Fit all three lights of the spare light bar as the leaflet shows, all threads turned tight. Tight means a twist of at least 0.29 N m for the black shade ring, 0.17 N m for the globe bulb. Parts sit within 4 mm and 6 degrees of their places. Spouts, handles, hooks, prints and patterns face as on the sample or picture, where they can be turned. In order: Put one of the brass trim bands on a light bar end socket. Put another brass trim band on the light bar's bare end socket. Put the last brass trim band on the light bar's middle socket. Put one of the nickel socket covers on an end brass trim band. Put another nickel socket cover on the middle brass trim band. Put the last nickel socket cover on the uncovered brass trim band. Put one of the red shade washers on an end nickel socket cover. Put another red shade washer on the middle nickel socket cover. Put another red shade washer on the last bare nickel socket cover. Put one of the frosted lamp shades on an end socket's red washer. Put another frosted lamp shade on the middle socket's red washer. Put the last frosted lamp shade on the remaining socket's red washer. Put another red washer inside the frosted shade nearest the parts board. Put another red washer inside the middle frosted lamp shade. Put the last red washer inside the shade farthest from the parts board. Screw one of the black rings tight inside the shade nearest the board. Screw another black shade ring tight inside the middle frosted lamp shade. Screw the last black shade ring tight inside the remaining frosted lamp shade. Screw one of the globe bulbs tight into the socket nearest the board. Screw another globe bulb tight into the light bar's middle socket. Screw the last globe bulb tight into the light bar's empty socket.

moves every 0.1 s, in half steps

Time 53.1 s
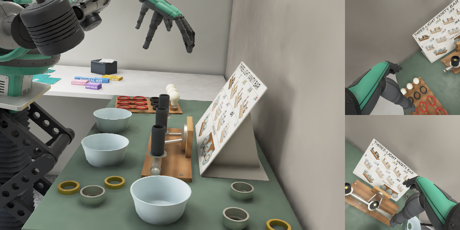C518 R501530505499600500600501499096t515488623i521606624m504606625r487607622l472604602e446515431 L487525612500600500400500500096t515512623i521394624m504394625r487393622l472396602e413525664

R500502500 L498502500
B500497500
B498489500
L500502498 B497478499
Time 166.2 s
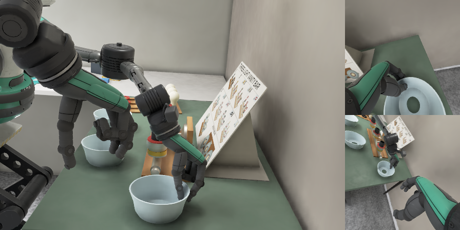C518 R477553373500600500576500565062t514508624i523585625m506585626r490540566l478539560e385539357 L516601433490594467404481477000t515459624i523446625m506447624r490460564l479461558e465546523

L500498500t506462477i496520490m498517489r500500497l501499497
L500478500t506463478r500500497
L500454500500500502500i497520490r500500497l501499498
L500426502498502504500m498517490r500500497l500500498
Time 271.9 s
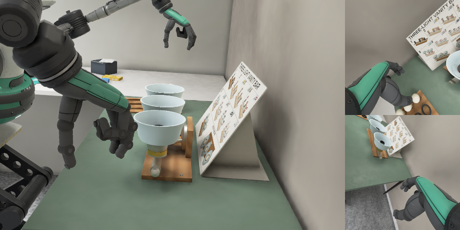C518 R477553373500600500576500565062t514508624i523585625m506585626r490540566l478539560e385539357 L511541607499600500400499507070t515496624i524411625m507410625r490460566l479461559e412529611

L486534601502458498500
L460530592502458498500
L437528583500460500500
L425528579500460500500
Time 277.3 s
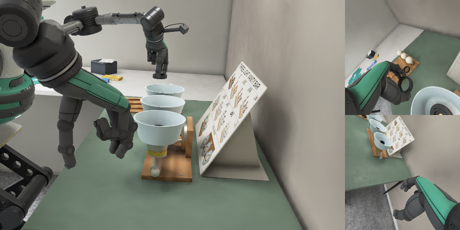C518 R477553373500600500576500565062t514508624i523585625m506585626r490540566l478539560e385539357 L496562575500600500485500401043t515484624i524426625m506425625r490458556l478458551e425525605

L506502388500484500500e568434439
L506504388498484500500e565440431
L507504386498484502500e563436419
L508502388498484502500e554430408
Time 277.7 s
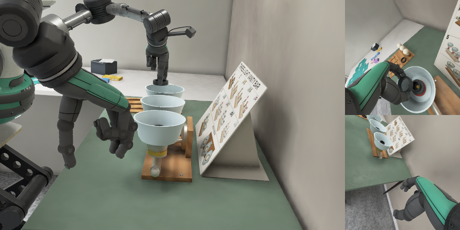C518 R477553373500600500576500565062t514508624i523585625m506585626r490540566l478539560e385539357 L498563552500600501497501400043t515484624i524426625m506426625r490458556l478458551e439511591

L506502388498482500500e546430398
L506502388500482500500e540442392
L508500388500484500500e538458390
L508504390498484500500e532470393
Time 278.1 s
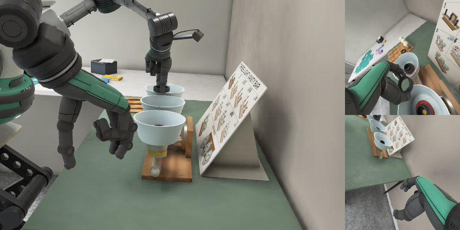C518 R477553373500600500576500565062t514508624i523585625m506585626r490540566l478539560e385539357 L499563528500600501509501400043t515484624i524426625m506426625r490458556l478458551e449500569

L506504400498486500500e522478401
L503508418498488500500e519492419
L502516450
L501520478
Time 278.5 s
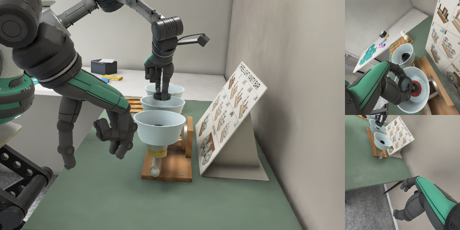C518 R477553373500600500576500565062t514508624i523585625m506585626r490540566l478539560e385539357 L500565513500600500516500401043t515484624i524426625m506426625r490458556l478458551e453498552

L500518496500500498500
L500512502
L500506502
hold
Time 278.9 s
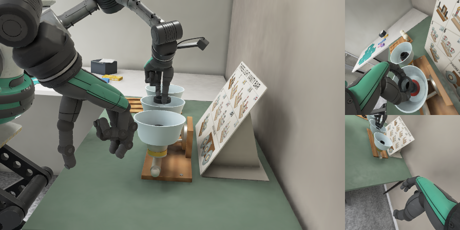C518 R477553373500600500576500565062t514508624i523585625m506585626r490540566l478539560e385539357 L500566513500600500516500401043t515484624i524426625m506426625r490458556l478458551e454499551

hold
hold
L502514500498500504500
L502526498498500506500
L502530498498500506500
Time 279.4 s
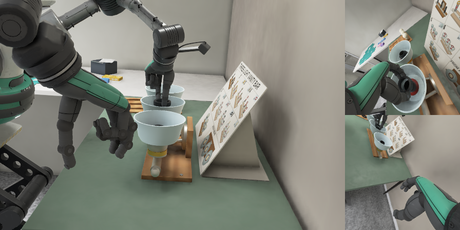C518 R477553373500600500576500565062t514508624i523585625m506585626r490540566l478539560e385539357 L500569513498600500516500401043t515484624i524426625m506426625r490458556l478458551e455500551

L500528500
L500524502
L498520502
L498518500
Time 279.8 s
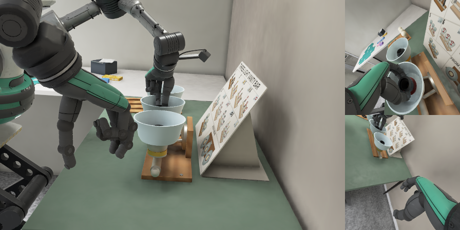C518 R477553373500600500576500565062t514508624i523585625m506585626r490540566l478539560e385539357 L500574513497600499516500401043t515484624i524426625m506426625r490458556l478458551e456502551

L500516500
L500512500
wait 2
Lt500478495i498511498m500510497r500499499
hold
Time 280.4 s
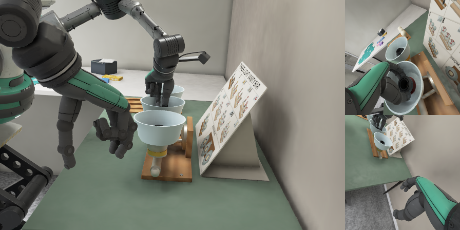C518 R477553373500600500576500565062t514508624i523585625m506585626r490540566l478539560e385539357 L500575513497600499516500401043t515484624i524426625m506426625r490457556l478458551e457503551

L500506500502500496500
L498506500502500494500
hold
hold
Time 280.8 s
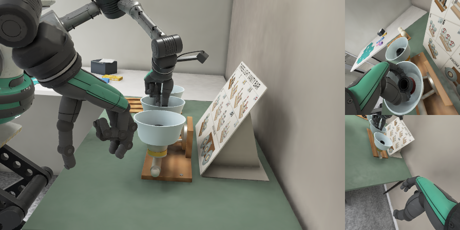C518 R477553373500600500576500565062t514508624i523585625m506585626r490540566l478539560e385539357 L500575513500600500517500401043t515484624i524426625m506426625r490457556l478458550e457503551

L500506500500544500500e487482515
L500506500498588500500
L498506500498612500500
L498508500500614500500e463480572
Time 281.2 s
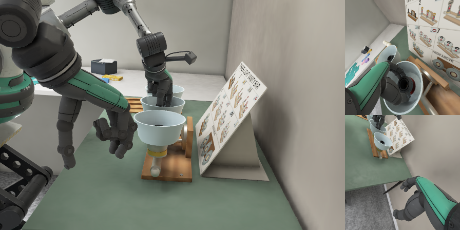C518 R477553373500600500576500565062t514508624i523585625m506585626r490540566l478539560e385538357 L501575513500600500468500405043t515484624i524427625m506426625r490457556l478458550e453499558

L498508500500614500500e459488580
L496508500500614500500e462520604
L496506500498614500500
L496508500498614500500
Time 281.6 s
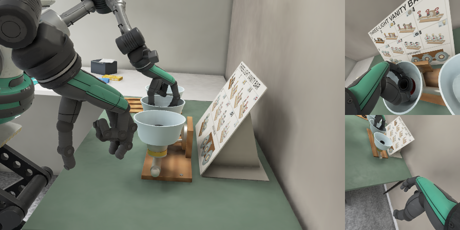C518 R477554373500600500576500565062t514508624i523585625m506585626r490540566l478539560e385539357 L501575513500600500410500457043t515484624i524426625m506426625r490457556l478458550e445502577

L496506500498614500500
L496506502500612500500e447550586
L496506502500606500500
L496506502498596500500
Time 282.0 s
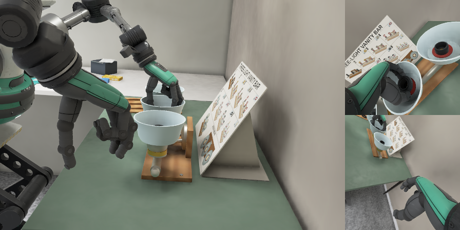C518 R477553373500600500576500565062t514508624i523585625m506585626r490540566l478539560e385539357 L500575513500600501406500533043t515483624i524426625m506425625r490457556l478458550e436512594

L498506502498592500500
L498506502498590500500e501558522
L500506502498592500500e519572513
L500506502498598500500e530578499
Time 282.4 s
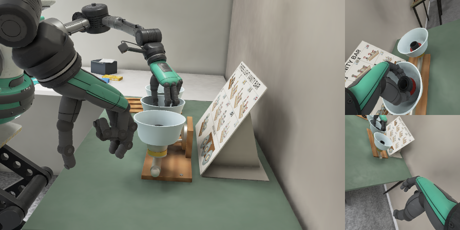C518 R477553373500600500576500565062t514508624i523585625m506585626r490540566l478539560e385539357 L500575513500600501444500583043t514483624i524426625m506425625r490457556l478458550e436523599

L500506502498604500500
L500506502500610500500
L500506502500612500500
L500506502500614502500e569512429
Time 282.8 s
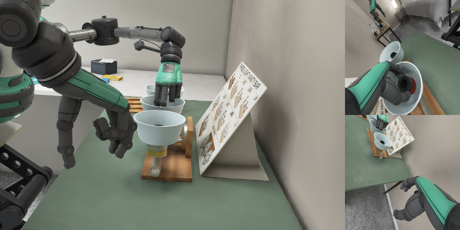C518 R477553373500600500576500565062t514508624i523585625m506585626r490540566l478539560e385538357 L500576513501600501517499599043t515483624i524426625m506425625r490457556l478458550e446532592

L500506500500614502500
L502506500500614500500e565500411
L500506500500614500500e556490408
L500506500500614500500
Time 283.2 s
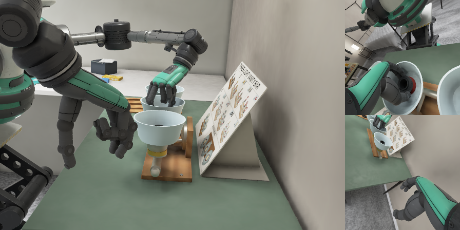C518 R477553373500600500576500565062t514508624i523585625m506585626r490540566l478539560e385539357 L500576513501600500582500557043t515483624i524426625m506425625r490457556l478458550e459533575

L500506498500614500500e537482412
L500506498500614500500e523452419
L500506498502616500500e511418418
L500506498502614500500e497416432
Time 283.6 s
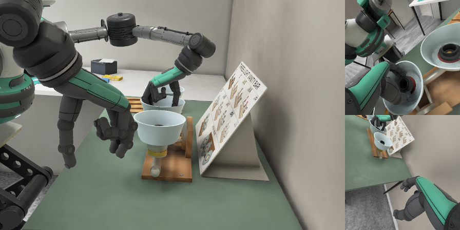C518 R477553373500600500576500565062t514508624i523585625m506585626r490540566l478539560e385538357 L500576513501600499599499490043t515484624i524426625m506425625r490457556l478458550e464524559

L500506498502608500500e492436452
L500506498500574502500
L500506498500534502500
L498506498
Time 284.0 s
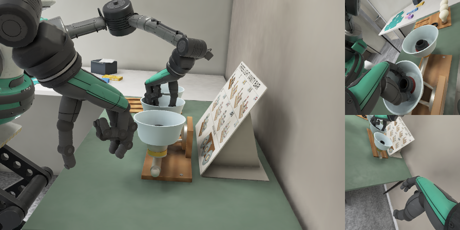C518 R477553373500600500576500565062t514508624i523585625m506585626r490540566l478539560e385539357 L500576513500600500575500433043t516484624i524426625m506425625r490457556l478458550e463516553

hold
Lt499482497i499510498m500508498
L498506498500498500500t500493499i499504499m500503499
L498506498500496500500t500501500i500499500m500499500
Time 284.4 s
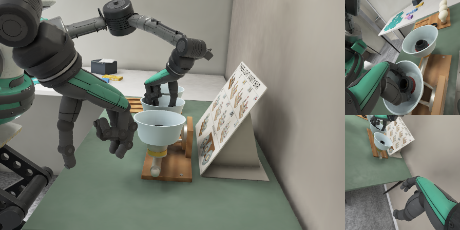C518 R477553373500600500576500565062t514508624i523585625m506585626r490540566l478539560e385539357 L500576513500600500575500434044t516485624i524426625m506425625r490457556l478458550e463516553

L500506498500494500500t500501500m500499500
L500504498500494500500t500501500i500498500m500498500
L500496498500488500500t500502500i500498500m500498500e500492496
L500490498500478500500t500504500i500496500m500496500
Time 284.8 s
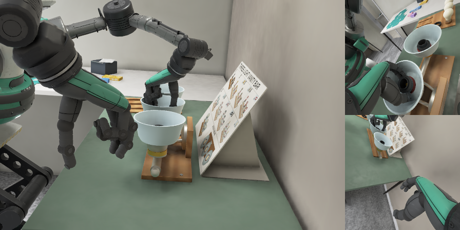C518 R477553373500600500576500565062t514508624i523585625m506585626r490540566l478539560e385539357 L500575513500600500579500439050t516487624i524422625m506422625r490457556l478458550e463516553

L498490500500446500500t500503500m500497500e498494508
L498498500500414500500t500501500e497502522
L502500502500394500500t500499500i500498500r500501502l500501501
L502502502500388500500i500499500r500502506l500502505e488502557
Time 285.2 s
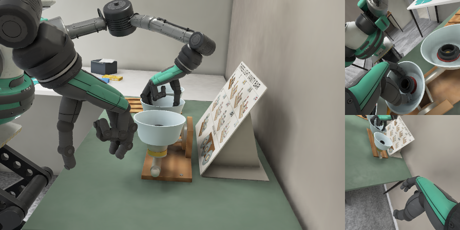C518 R477553373500600500576500565062t514508624i523585625m506585626r490540566l478539560e385539357 L500574512500600500599500486054t516489624i524420625m507420625r490457556l478459551e462517557

L500500502500388500500e479506573
L498500502500388500500t499499500r500501503l500501503e470518591
L498502500498388500500r500500502l501501503e462532604
L500500502498388500500r500500502l501501503
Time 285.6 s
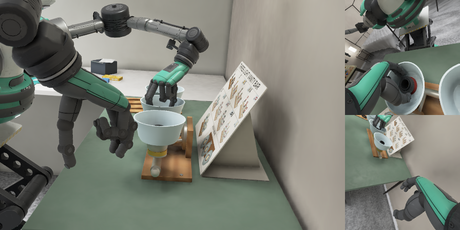C518 R477553373500600500576500565062t514508624i523585625m506585626r490540566l478539560e385538357 L500574513500600501573500569053t515487624i524419625m507420625r490459562l479461557e457520574

L498502502500388500500
L500498500500388498500r500500502l500500502
L498500500500388498500r500500502e431480569
L498500500498390498500
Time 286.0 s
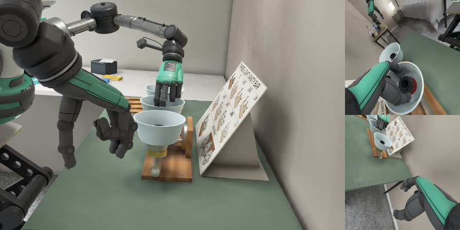C518 R477553373500600500576500565062t514508624i523585625m506585626r490540566l478539560e385539357 L500574513499600501501499600053t515487624i524419625m507420625r490459565l478461559e444520590

L498500500498396498500r500501501e435460539
L498500500500402498500r500501501
L498500498500410498500
L498500498500418498500
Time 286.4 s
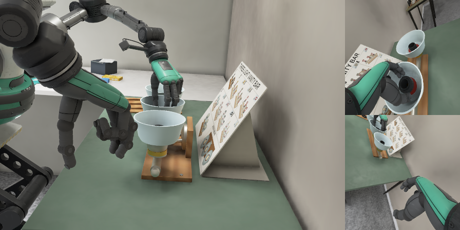C518 R477553373500600500576500565062t514508624i523585625m506585626r490540566l478539560e385539357 L500574513500600500438500579053t515487624i524419625m507420625r490460566l478461559e433510595

L498502500500422500500e485460487
L498502500500420500500e502486490
L500504500500414500500e520504489
L502502498500408500500e537512479
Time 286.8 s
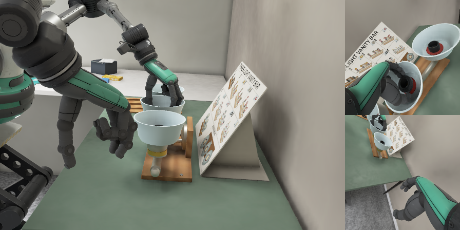C518 R477553373500600500576500565062t514508624i523585625m506585626r490540566l478539560e385538357 L500574513500600500405500531053t515487624i524419625m506420625r490460566l478461559e433506593

L502500498502400500500e552506460
L502502498502392500500
L502500498502388500500e555464412
L500502500502388500500
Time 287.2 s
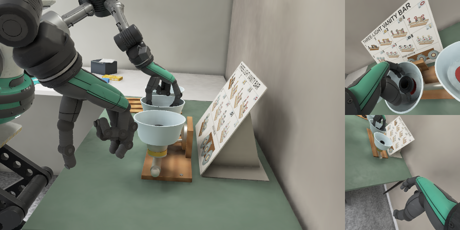C518 R477553373500600500576500565062t514508624i523585625m506585626r490540566l478539560e385539357 L500574513500600499410500457053t515487624i524419625m506420625r490460566l478461559e444504581

L500502500502388500500e546474400
L500502500502388502500
L498502500502386502500e534490407
L498504500500386502500
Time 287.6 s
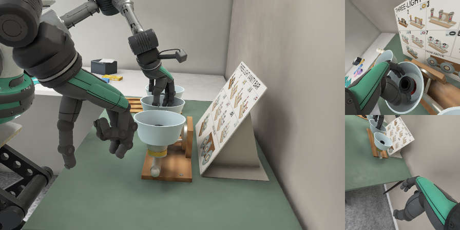C518 R477553373500600500576500565062t514508624i523585625m506585626r490540566l478539560e385538357 L500574513501600500468500405053t515487624i524419625m506420625r490460566l478461559e453501562

L500502498500388502500e527512431
L500502498500400502500e520512445
L500502500502438500500
hold
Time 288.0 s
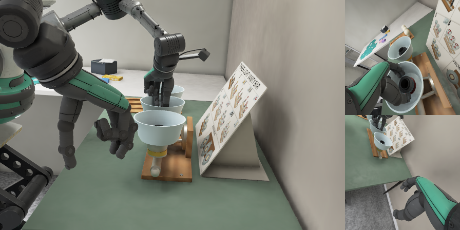C518 R477553373500600500576500565062t514508624i523585625m506585626r490540566l478539560e385538357 L500574513500600501525500403053t515487624i524419625m506420625r490460566l478461559e457503551

hold
L498502500498500500500
hold
L500502500
L500504500t500496500i500504500m500503500
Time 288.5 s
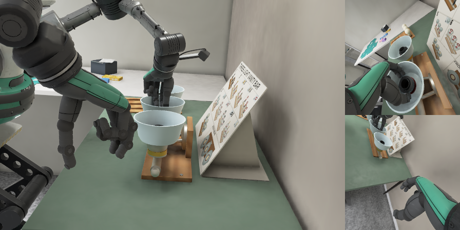C518 R477553373500600500576500565062t514508624i523585625m506585626r490540566l478539560e385538357 L500574513500600500525500403053t515487624i524419625m507420625r490460566l478461559e457503551

L498512502500502500500t500495500i500505500m500504500
L498518502500506500500t500495500i500505500m500504500
L498514502500506500500t500501500i500505500m500504500
L498508502500508500500t500499500i499500500m500499500
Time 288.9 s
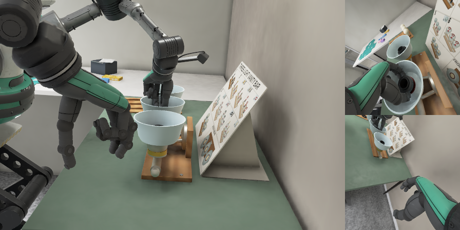C518 R477553373500600500576500565062t514508624i523585625m506585626r490540566l478539560e385538357 L500576513500600500522500403046t515485624i524424625m506424625r490460566l478461559e457504551

L500506500500514500500t501490499i499503500m500502500r500500499
L500504500500526500500t501481497i499507499m500506499r500500497l501499498
L500504500500560500500t501477496i499510498m500509498e483478521
L500504502500592500500t501479496i499511498r500500497l501499497
